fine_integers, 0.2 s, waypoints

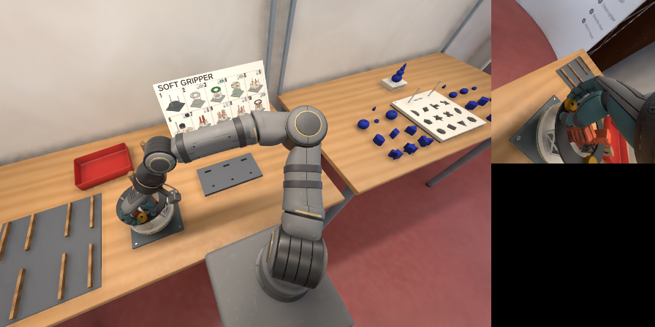R 307 301 133, 0 0 -100, -10 99 0, 30, tips 14 21 104, 20 61 106, 6 66 107. Base. Camera 6 133 661, 55 -23 -80, -38 -93 0
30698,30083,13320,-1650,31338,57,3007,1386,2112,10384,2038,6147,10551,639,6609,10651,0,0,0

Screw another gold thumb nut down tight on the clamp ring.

32270,32192,13187,-1552,31332,-8,2448,1334,2063,10385,1976,5799,10515,531,5560,10445,4,-6,0
